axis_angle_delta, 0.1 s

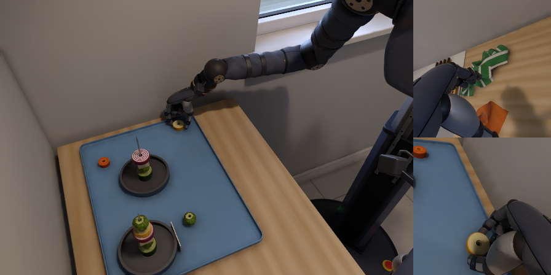R 324 -593 879, 28 12 -95, 41 -91 0, 21, tips 15 20 124, 15 68 125, 7 44 73, -10 40 65, -22 39 59. L 574 80 1146, 0 0 -100, -100 0 0, 96, tips 15 12 123, 21 -106 124, 4 -106 125, -13 -107 122, -28 -104 102. Base. Camera 836 -7 1642, -51 -45 -73, -67 74 0

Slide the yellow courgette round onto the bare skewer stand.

right position: 0.0 0.0 0.4; gripper: 0.5; thumb: 0.0 0.8 -0.1; index: 0.1 -0.6 -0.1; middle: 0.0 0.0 -0.2; ring: 0.0 0.0 -0.2; little: 0.1 0.0 -0.3
left position: 0.0 0.0 0.0
base: 0.0 0.0 0.0
